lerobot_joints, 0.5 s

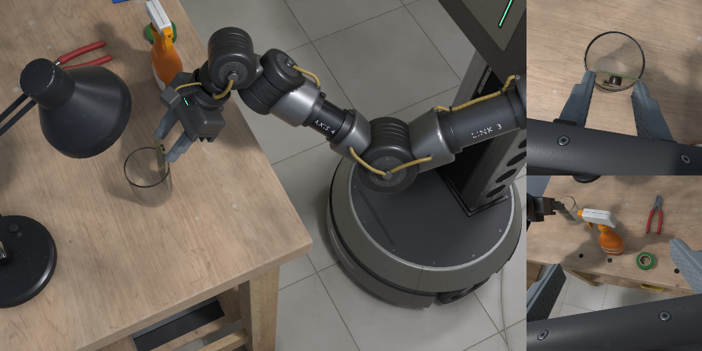R joints 7 123 24 134 -43 11 -39, 458 -339 387, 71 28 -64, 37 -93 -1, 110. L joints 55 -12 -38 76 15 -97 26, 706 -20 136, 61 0 -79, 0 -100 0, 39. Torso joints 728. Camera 818 588 1154, -20 -42 -88, -90 44 0
{"right_j1.pos": 6.9, "right_j2.pos": 123.0, "right_j3.pos": 23.6, "right_j4.pos": 133.6, "right_j5.pos": -42.7, "right_j6.pos": 10.7, "right_j7.pos": -39.4, "right_grip.pos": 100, "left_j1.pos": 55.1, "left_j2.pos": -12.0, "left_j3.pos": -38.3, "left_j4.pos": 75.8, "left_j5.pos": 14.6, "left_j6.pos": -96.8, "left_j7.pos": 25.6, "left_grip.pos": 36, "t1.pos": 728.3}

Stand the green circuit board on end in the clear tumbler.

{"right_j1.pos": 6.9, "right_j2.pos": 123.0, "right_j3.pos": 23.6, "right_j4.pos": 133.6, "right_j5.pos": -42.7, "right_j6.pos": 10.7, "right_j7.pos": -39.4, "right_grip.pos": 100, "left_j1.pos": 54.5, "left_j2.pos": -12.0, "left_j3.pos": -38.3, "left_j4.pos": 75.5, "left_j5.pos": 14.6, "left_j6.pos": -96.3, "left_j7.pos": 25.6, "left_grip.pos": 56, "t1.pos": 728.2}
